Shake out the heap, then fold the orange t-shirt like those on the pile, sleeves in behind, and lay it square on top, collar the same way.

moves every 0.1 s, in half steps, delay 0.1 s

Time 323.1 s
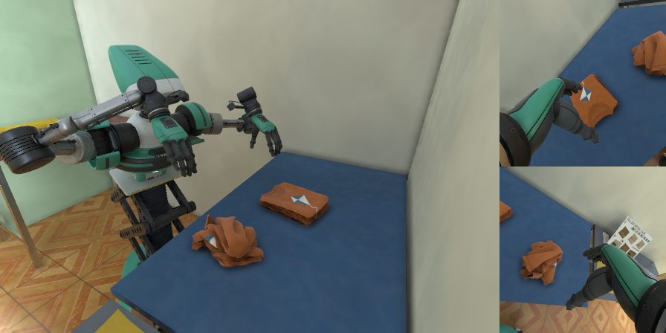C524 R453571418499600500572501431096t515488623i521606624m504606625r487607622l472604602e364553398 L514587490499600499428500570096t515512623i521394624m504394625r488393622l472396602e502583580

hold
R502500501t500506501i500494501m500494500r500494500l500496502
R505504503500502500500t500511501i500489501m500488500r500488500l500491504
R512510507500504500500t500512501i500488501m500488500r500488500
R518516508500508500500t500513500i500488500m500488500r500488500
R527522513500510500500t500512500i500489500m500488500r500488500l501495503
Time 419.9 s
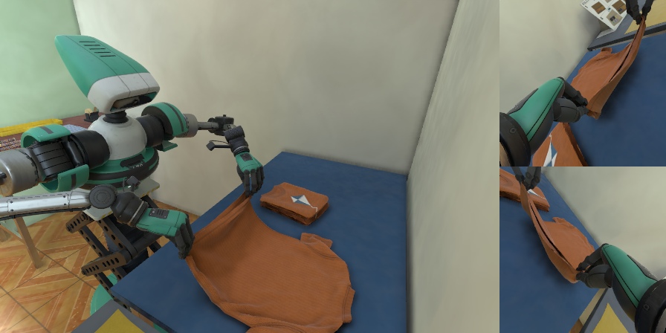C524 R461610376523597502597477510000t516543625i522555627m503545625r488547622l473549609e347561343 L499610445510597479458524588000t514456624i522450625m505449626r488453622l472451609e469581559

R456548526498486520500 L453546522518514510500
R456548526498486520500 L454546525517514507500
R453546527497488519500 L453546524517514507500
R453544527496488516500 L453546524515512506500
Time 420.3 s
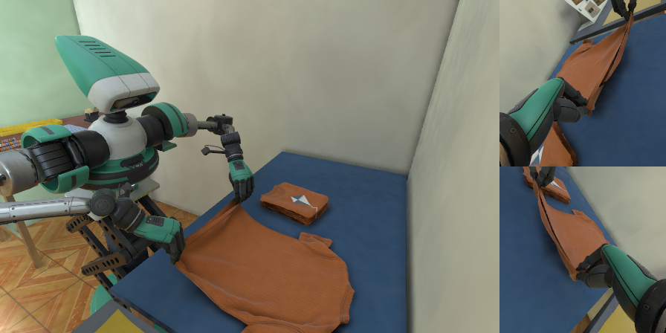C524 R450621382509600502597491521000t516543625i522555627m503545625r488547622l473549609e345564343 L488621451503600491467509594000t514456624i522450625m505449626r488453622l472451609e467581562

R453544527497488514500 L451544523515512506500
R456544526497488514500 L453542524514512503500
R457540524496488511500 L455540523514512503500
R462534523497490510500 L462534520511510504500
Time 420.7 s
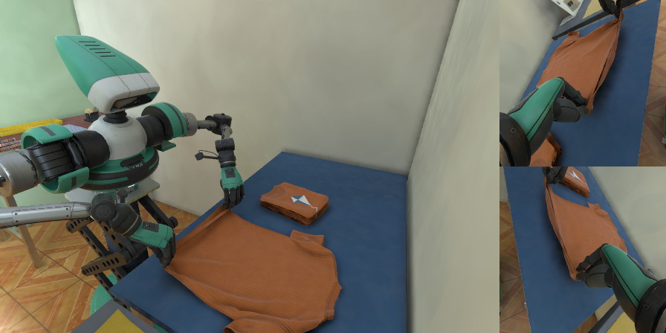C524 R441630387499600500596501529000t516543625i522555627m503545625r488547622l473549609e344566343 L479630456500600501475499597000t514456624i522450625m505449626r488453622l472451609e465580564

R466528520497492510500 L468528517509508505500
R473522515498494508500 L474524513508506502500
R480518512499494506500 L478518511506506501500
R486512508 L484512507
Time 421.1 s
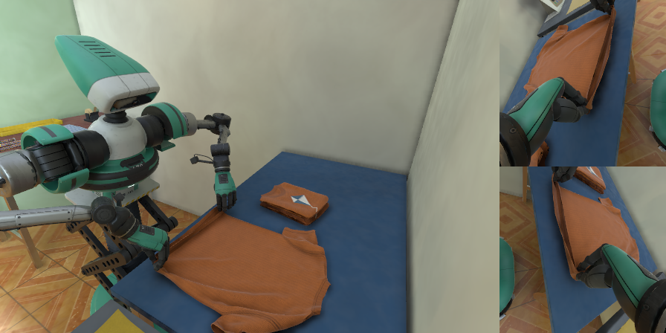C524 R435635391493600498594507534000t516543625i522555627m503545625r488547622l473549609e343567343 L473636459498600507480492598000t514456624i522450625m505449626r488453622l472451609e464581564

R492508507499498502500 L490506506502502501500
R496502503
hold
L500500500
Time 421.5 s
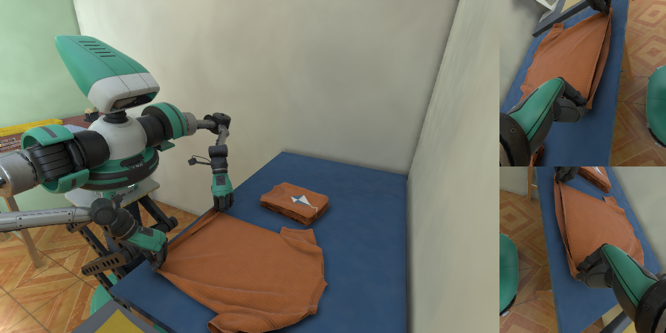C524 R433637392492600497593508535000t516543625i522555627m503545625r488547622l473549609e343567343 L471637460498600508481491598000t514456624i522450625m505449626r488453622l472451609e464580565

hold
hold
hold
hold
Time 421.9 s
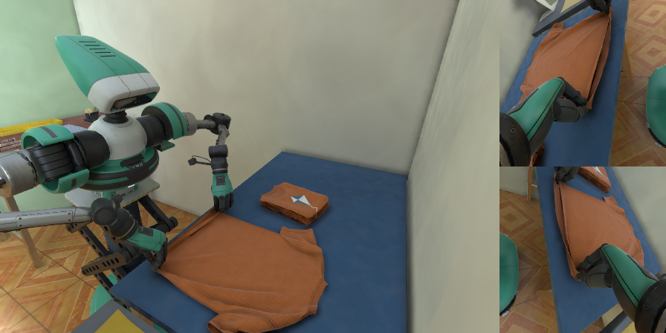C524 R433637392492600497593508535000t516543625i522555627m503545625r488547622l473549609e343567343 L471637460498600508481491598000t514456624i522450625m505449626r488453622l472451609e464580565

hold
Rt506542473i496472486m502490494r500501500l500501500 L500500500t507460474i496525487m500514492r500499500l500499500
Rt503524486i498485493m501501497r499509501l498507501 Lt504478488i498510495m500504496r499492501l499494501
Rt500496498i498504498m500511499r499516501l499517501 Lt501506499i500492499m499489499r500486501l499486501
Rt499481500i499515499m500524502r500519501l500518501 Lt500520501i499481500m499484500r500478501l500480500
